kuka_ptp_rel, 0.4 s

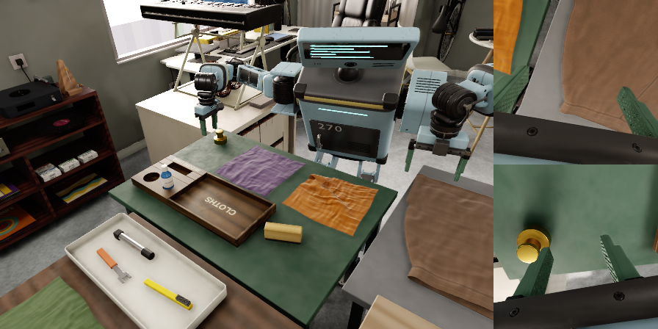R joints 122 119 -77 131 -84 99 -70, 243 -528 109, 0 -4 -100, 99 -14 1, 60. L joints 9 125 41 122 123 -83 50, 401 296 207, 0 0 -100, 0 100 0, 110. Torso joints 324. Base. Camera 1280 194 755, -73 -39 -55, -44 90 -6

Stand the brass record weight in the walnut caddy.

R: PTP_REL {A1 2.01, A2 14.92, A3 -3.48, A4 3.86, A5 0.74, A6 -1.51, A7 -5.61}
L: PTP_REL {A1 -0.19, A2 0.08, A3 -0.05, A4 -0.02, A5 -0.07, A6 0.15, A7 0.00}
SET_torso({t1 0.8})
